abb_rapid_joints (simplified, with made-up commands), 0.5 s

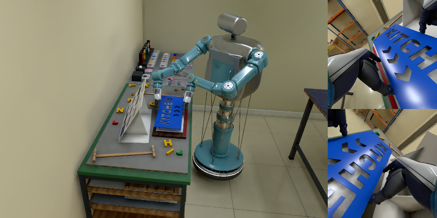R joints 57 15 -39 59 55 -63 -26, 624 -120 904, 0 1 -100, 69 73 1, 61, tips 14 -7 123, 15 95 127, 6 44 74. L joints 64 3 -84 85 23 -106 126, 492 2 900, 13 -12 -99, -67 -74 0, 64, tips 11 5 123, 15 -104 124, 7 -43 74. Torso joints 352. Base. Camera 1573 1155 1820, -53 -68 -50, -79 61 2
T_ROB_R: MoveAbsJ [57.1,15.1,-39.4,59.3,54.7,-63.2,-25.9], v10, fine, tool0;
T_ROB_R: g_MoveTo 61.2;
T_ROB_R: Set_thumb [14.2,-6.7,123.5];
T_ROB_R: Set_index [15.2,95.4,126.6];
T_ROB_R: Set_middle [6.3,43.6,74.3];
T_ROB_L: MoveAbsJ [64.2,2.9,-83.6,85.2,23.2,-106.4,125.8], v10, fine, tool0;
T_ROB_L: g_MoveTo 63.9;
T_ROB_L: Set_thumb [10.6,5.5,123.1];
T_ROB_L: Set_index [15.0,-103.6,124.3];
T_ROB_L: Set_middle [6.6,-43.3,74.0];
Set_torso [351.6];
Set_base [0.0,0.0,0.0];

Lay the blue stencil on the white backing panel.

T_ROB_R: MoveAbsJ [56.5,14.5,-39.8,59.8,55.7,-64.4,-25.9], v20, fine, tool0;
T_ROB_R: g_MoveTo 46.0;
T_ROB_R: Set_thumb [19.6,-3.2,124.4];
T_ROB_R: Set_index [22.4,87.6,128.2];
T_ROB_R: Set_middle [6.3,43.5,73.6];
T_ROB_L: MoveAbsJ [64.0,3.5,-83.4,86.5,22.9,-107.1,126.5], v20, fine, tool0;
T_ROB_L: g_MoveTo 64.8;
T_ROB_L: Set_thumb [20.6,4.5,123.8];
T_ROB_L: Set_index [20.3,-109.8,122.3];
T_ROB_L: Set_middle [6.6,-44.1,73.4];
Set_base [0.1,0.2,0.0];
